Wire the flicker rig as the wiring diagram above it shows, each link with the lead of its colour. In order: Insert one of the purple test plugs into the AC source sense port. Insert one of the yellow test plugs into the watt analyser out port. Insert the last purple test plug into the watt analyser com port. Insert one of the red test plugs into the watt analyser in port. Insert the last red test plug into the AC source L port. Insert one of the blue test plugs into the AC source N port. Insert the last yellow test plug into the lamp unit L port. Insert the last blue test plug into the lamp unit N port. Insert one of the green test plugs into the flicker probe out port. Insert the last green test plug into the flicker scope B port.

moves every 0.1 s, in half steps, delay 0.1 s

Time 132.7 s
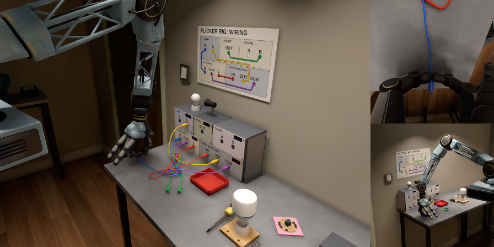C523 R443649509487599489425483436000t500486657i530620661m500508660r470621661e469486453

R500482500m500492496
R500492500i500495504m500491495r500495504
Rt500506497m500490494r500495503
Ri500496503m500489494r500496503
hold
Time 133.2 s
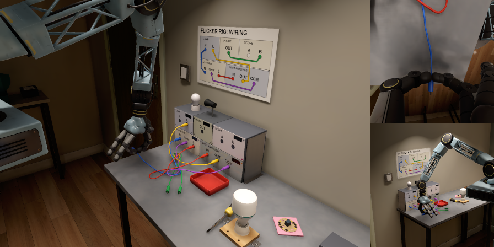C523 R443644509487599489425483436000t500487658i530615665m500508660r470615665e469483452

Rt500508496i500497502m500488493r500498501
R500496500
R504490502500504500500t500509495i500497501m500486491r500498501
R508480505500510498500
R513468511500518498500t500510494i500498501m500485490r500498502
